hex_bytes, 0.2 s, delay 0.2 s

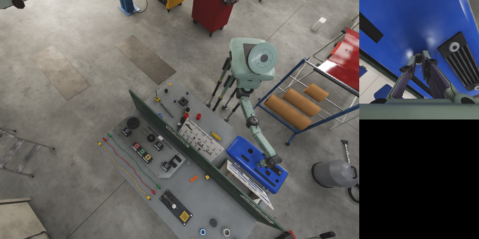R 812 1485 191, 0 100 -2, 99 0 12, 14. Base. Camera 1581, 4 92 39, 100 -5 0

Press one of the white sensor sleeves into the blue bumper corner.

8097FF7A5800800800E23800800800
